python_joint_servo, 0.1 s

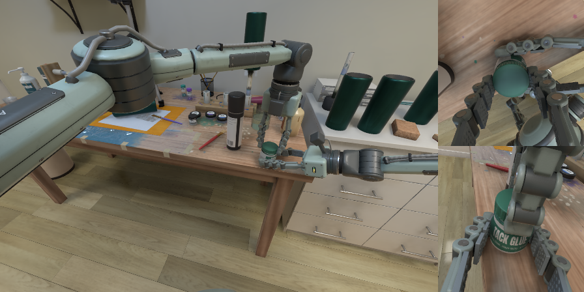R joints -67 111 35 112 44 18 -145, 569 -182 712, 55 76 -34, 81 -59 0, 49. L joints 99 -12 -95 54 101 -90 -148, 570 -181 762, 1 1 -100, -56 -83 -1, 47. Torso joints 194. Camera 155 -4 1069, 80 -4 -60, -5 -100 0
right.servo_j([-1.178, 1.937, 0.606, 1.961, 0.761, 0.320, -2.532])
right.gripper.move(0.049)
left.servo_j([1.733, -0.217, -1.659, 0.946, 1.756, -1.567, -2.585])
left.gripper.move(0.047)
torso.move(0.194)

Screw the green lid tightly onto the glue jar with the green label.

right.servo_j([-1.166, 1.951, 0.587, 1.949, 0.744, 0.345, -2.516])
right.gripper.move(0.037)
left.servo_j([1.732, -0.216, -1.656, 0.947, 1.753, -1.568, -2.628])
left.gripper.move(0.037)
